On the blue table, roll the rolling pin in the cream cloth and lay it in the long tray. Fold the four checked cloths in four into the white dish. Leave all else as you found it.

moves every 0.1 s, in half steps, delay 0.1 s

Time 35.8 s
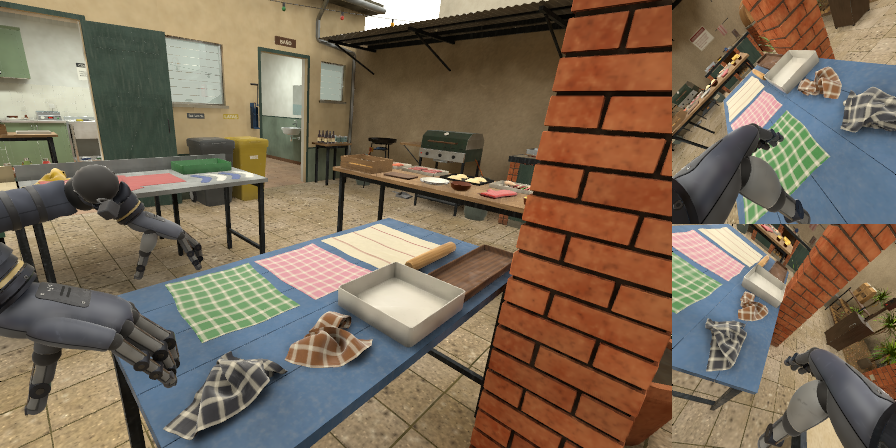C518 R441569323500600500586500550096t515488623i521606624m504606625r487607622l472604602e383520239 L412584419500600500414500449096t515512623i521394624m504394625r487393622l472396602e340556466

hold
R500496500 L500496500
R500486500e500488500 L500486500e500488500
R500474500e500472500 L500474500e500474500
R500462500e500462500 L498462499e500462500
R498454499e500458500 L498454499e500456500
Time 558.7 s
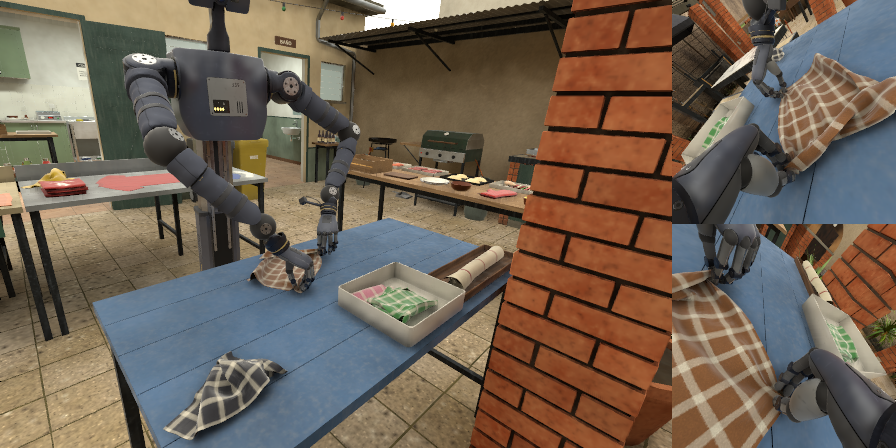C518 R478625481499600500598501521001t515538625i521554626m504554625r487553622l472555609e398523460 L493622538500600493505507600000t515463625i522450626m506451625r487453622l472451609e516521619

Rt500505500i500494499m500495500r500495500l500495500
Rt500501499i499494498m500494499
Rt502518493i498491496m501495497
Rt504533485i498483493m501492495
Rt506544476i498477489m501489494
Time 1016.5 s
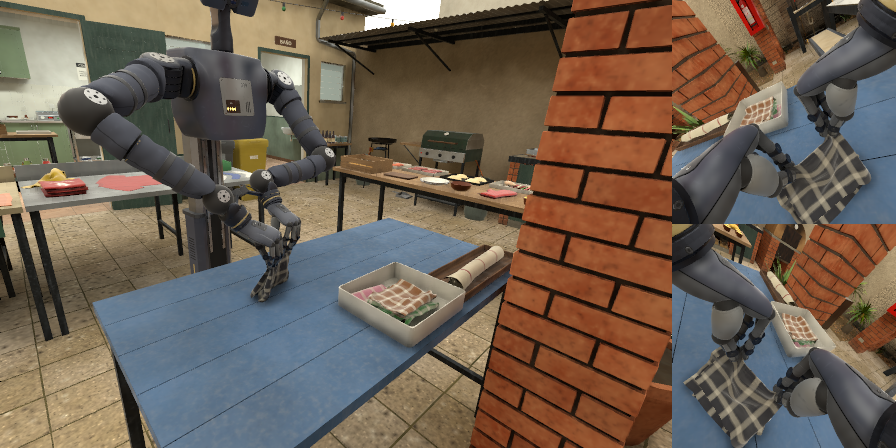C518 R459598464507599515600493503000t514541625i522551626m502550627r487547622l472549609e373504433 L465598486499599484413507549000t516464625i521450626m509449627r487453621l473451609e490542573

hold
R502496501500502500500 L501494503500502500500
R505488504500504500500 L505488504500504500500
R508476508500506500500 L512478507500504500500e521486507
R512466512500506500500 L518468510500506500500e528480510
R519458517500510500500 L525458513500508500500e536476517
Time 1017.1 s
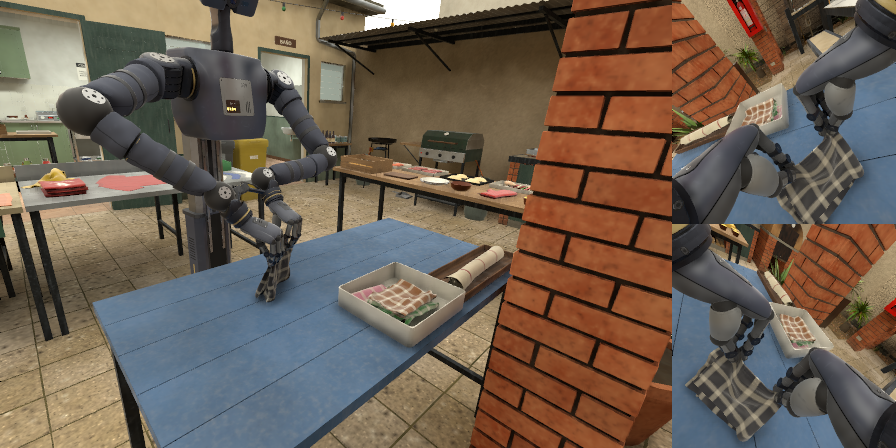C518 R461595465507599515600493500000t514541625i522551626m502550627r487547622l472549609e372503432 L467595488499599484414507551000t516464625i521450626m509449627r487453621l473451609e494540574

R525456519500512500500 L532456518499510502500e541474526
R527466522500512500500 L537464520500512500500
R532476527500514500500 L540476519500512500500
R534484527500514500500e528516505 L543484521500512500500
R538488527500514500500e538516507 L549488523500514500500
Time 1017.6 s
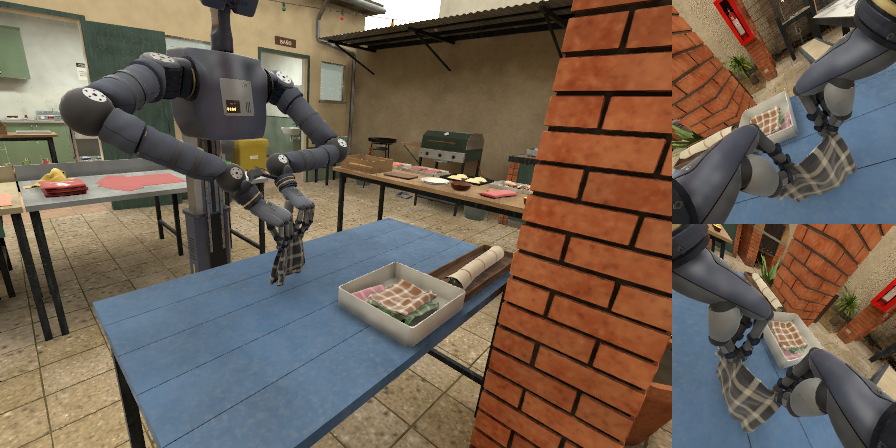C518 R468586471509599514599493488000t514541625i522551626m502550627r487547622l472549609e377505433 L476585492497599484420507560000t516464625i521450626m509449627r487453621l473451609e505532583

R543490527500514500500 L555492523500516500500
R544492529500514500500 L557494524499514502500
R546494530500516500500 L557494524499514502500
R548494531500516500500 L559494525500514500500e530462547
R548494531500514500500 L559494525500514500500e527460544
